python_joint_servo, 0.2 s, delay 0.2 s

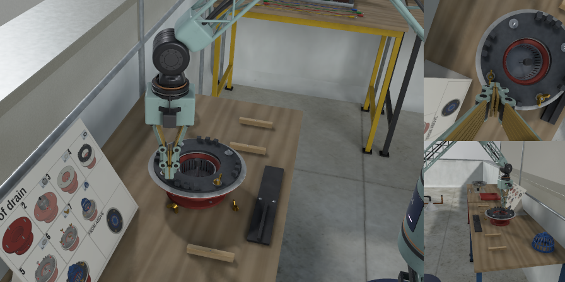R joints -17 43 92 -1 45 -88, 831 250 130, 0 -1 -100, -96 -27 0, 0. Torso joints 146. Base. Camera 517 1266 931, 16 -82 -55, -97 -23 5
arm.servo_j([-0.305, 0.747, 1.611, -0.011, 0.781, -1.531])
arm.gripper.move(0.000)
torso.move(0.146)
base.move(0.000, 0.000, 0.000)

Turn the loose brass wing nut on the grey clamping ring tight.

arm.servo_j([-0.269, 0.797, 1.498, -0.002, 0.843, -1.402])
